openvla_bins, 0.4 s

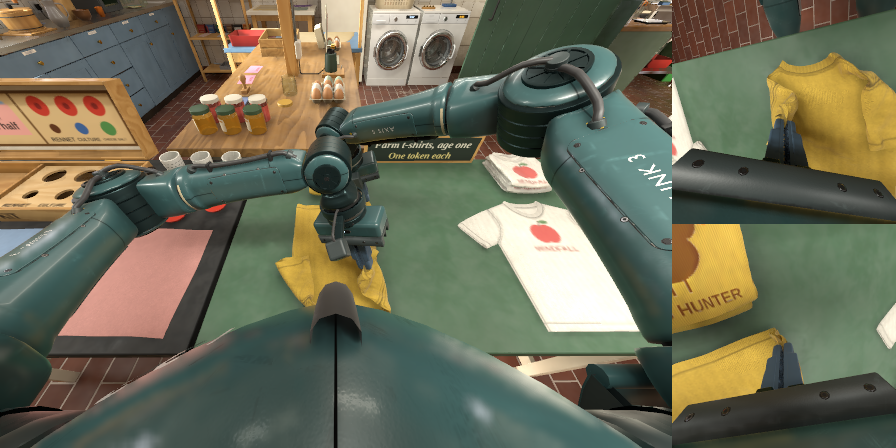R 74 -71 589, 36 53 77, 93 -21 -29, 2. L 55 72 428, 31 72 62, -89 -1 46, 3. Base. Head 0 50. Camera 463, 0 -64 -77

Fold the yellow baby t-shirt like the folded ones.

119 133 134 137 143 115 9 108 140 142 122 166 141 0 128 128 128 128 128
